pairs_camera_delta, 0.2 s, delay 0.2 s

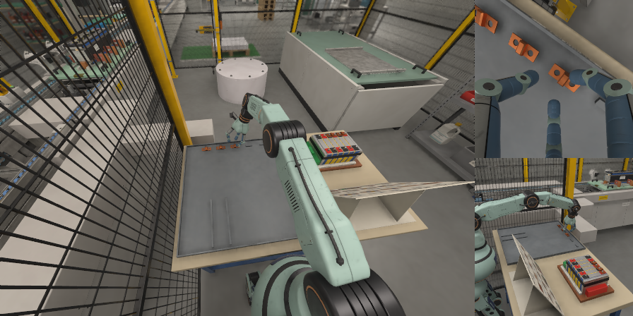R -17 -99 912, -34 64 69, 93 10 36, 44, tips 0 -30 147, 26 15 147, -26 15 147. Base. Camera 705, 0 -64 -77

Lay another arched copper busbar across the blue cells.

position x=-4 y=+0 z=+2 rotation rx=+0.0 ry=+0.2 rz=+1.0 grip=+1 thumb thumb_x=+0 thumb_y=+0 thumb_z=+0 index index_x=+0 index_y=+0 index_z=+0 middle middle_x=+0 middle_y=+0 middle_z=+0
